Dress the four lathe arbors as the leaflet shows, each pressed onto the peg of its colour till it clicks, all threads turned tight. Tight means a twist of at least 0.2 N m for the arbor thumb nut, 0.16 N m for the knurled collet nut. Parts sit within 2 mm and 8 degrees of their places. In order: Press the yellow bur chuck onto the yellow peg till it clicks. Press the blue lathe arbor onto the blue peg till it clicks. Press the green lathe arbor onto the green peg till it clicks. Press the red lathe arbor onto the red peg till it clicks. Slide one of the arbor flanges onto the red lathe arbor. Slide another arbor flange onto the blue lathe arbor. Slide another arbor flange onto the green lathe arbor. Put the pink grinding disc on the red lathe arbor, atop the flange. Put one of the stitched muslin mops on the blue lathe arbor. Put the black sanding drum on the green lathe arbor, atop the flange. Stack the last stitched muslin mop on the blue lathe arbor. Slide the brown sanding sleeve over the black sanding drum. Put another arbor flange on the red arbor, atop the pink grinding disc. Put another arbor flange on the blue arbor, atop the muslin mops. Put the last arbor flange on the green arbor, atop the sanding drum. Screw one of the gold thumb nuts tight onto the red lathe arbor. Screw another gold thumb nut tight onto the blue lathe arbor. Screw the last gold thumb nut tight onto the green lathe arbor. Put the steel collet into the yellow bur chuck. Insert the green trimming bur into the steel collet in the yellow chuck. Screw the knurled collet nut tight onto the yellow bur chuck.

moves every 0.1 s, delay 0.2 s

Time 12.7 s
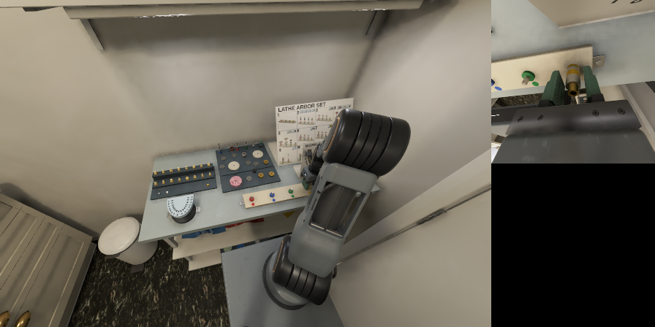C549 R573653354500600499597500525034e550542300

R491455504501500500497
R478467512
R464483520
R456495525501500501500
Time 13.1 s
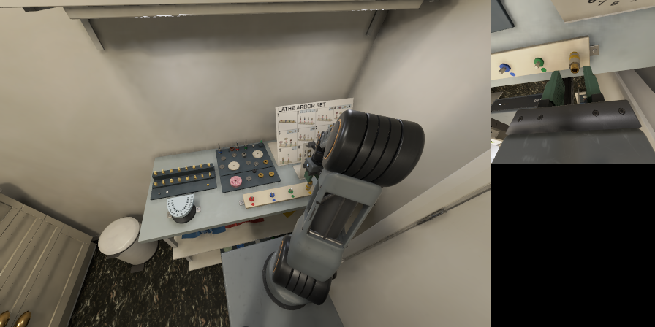C549 R573639354501600499597500525034e546537291

R453501525
R453503525
R452504526501499501500
R453504526502500501500
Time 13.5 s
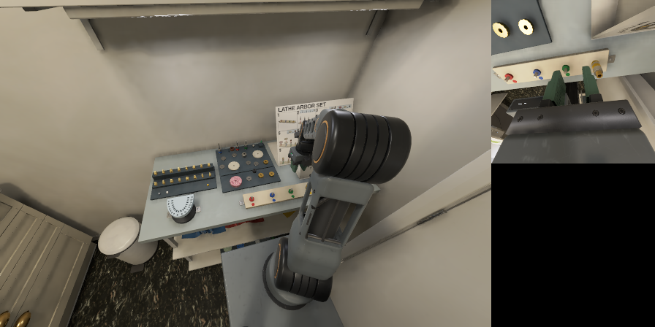C549 R555632364500600501597499525031e541537293

R453503526502500501500
R453503526502500501500
R453504526
R453504526502500501500
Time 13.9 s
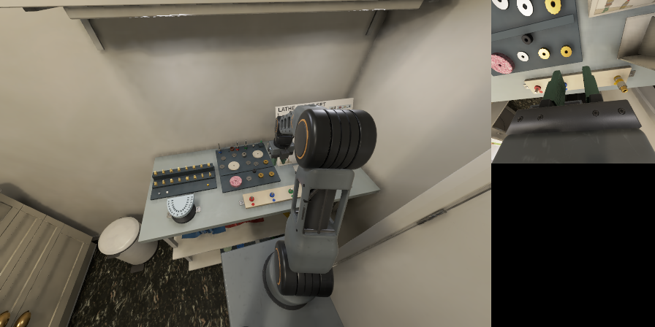C549 R534634374500600503597499526031e535540301

R453504526
R453503526
R452504526502500501500
R452504526
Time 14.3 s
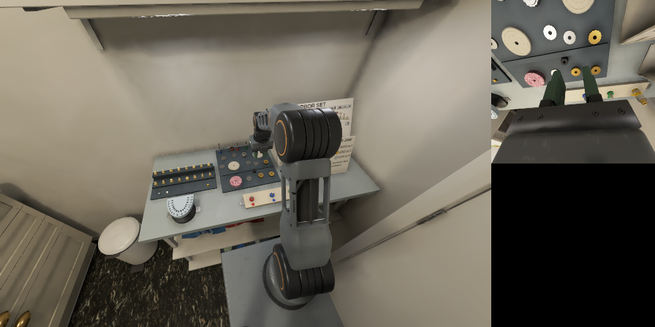C549 R517635383500600505597499526031e528545309

R453504525502500501500
R454504526
R453504526502500500500
R453504526
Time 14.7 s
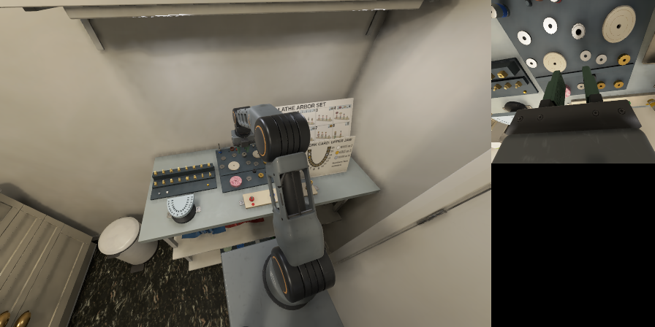C549 R494636395499600507597499525031e519554318

R454504525502500501500
R459505523
R466505519
R479505512
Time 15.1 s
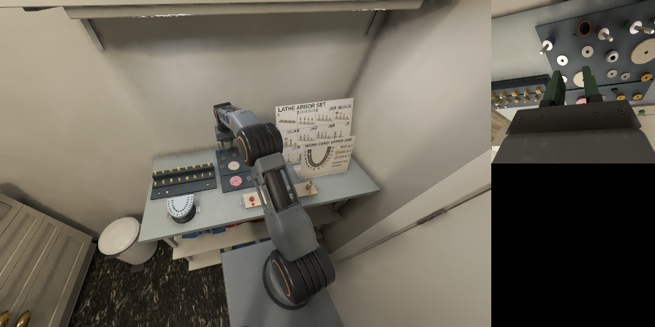C549 R474637405499600508597499525031e509568327

R492505505
hold
hold
hold
